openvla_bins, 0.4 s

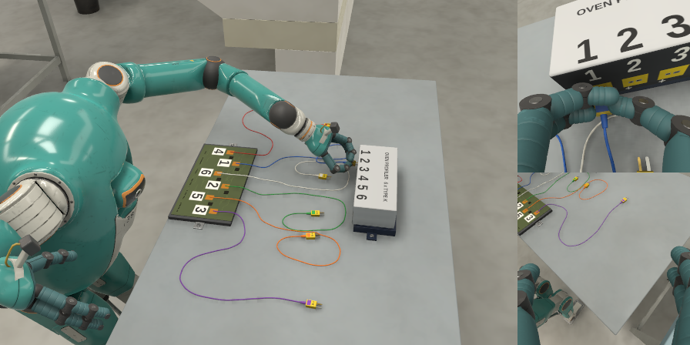R -284 182 838, 67 21 71, 53 54 -65, 126, tips 0 -75 146, 12 74 147, -12 74 147. L 253 -28 1408, 81 51 27, -33 79 -52, 0, tips 0 12 131, 12 4 126, -12 -14 132. Base. Camera 923, -5 -78 -63

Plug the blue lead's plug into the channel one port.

128 128 128 128 128 128 255 128 128 128 128 128 128 128 128 128 129 128 128 128 126 128 1 128 128 128 128 128 128 128 129 127 128 128 128
